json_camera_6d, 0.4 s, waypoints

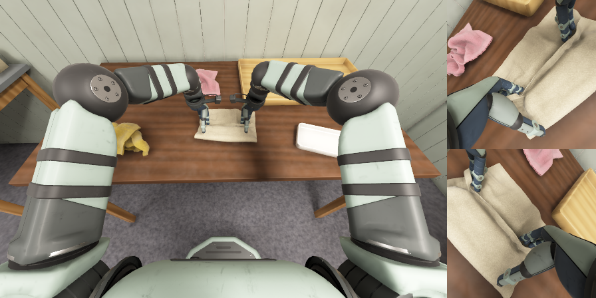R 85 -93 667, -8 87 48, -5 -49 87, 75, tips 13 -6 105, 17 82 106, 4 83 105, -10 84 103. L -73 -93 668, 7 87 48, -6 49 -87, 73, tips 12 5 105, 18 -81 107, 4 -82 104, -10 -83 102. Base. Head 0 55. Camera 525, 0 -57 -82
{"right": {"position": [0.085, -0.093, 0.667], "rotation": [-0.995, -0.050, -0.082, -0.047, -0.487, 0.872], "gripper": 0.075, "thumb": [0.013, -0.006, 0.105], "index": [0.017, 0.082, 0.106], "middle": [0.004, 0.083, 0.105], "ring": [-0.010, 0.084, 0.103]}, "left": {"position": [-0.073, -0.093, 0.668], "rotation": [0.996, -0.031, -0.082, -0.057, 0.487, -0.872], "gripper": 0.073, "thumb": [0.012, 0.005, 0.105], "index": [0.018, -0.081, 0.107], "middle": [0.004, -0.082, 0.104], "ring": [-0.010, -0.083, 0.102]}, "base": [0.000, 0.000, 0.000], "head": [0.001, 0.962]}

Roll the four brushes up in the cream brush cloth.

{"right": {"position": [0.085, -0.104, 0.662], "rotation": [-0.993, -0.061, -0.100, -0.047, -0.576, 0.816], "gripper": 0.081, "thumb": [0.013, -0.007, 0.104], "index": [0.017, 0.086, 0.105], "middle": [0.004, 0.092, 0.103], "ring": [-0.010, 0.089, 0.101]}, "left": {"position": [-0.074, -0.103, 0.665], "rotation": [0.993, -0.044, -0.106, -0.062, 0.570, -0.819], "gripper": 0.081, "thumb": [0.012, 0.006, 0.104], "index": [0.017, -0.088, 0.104], "middle": [0.004, -0.096, 0.103], "ring": [-0.009, -0.092, 0.100]}, "base": [0.000, 0.000, 0.000], "head": [0.000, 0.961]}
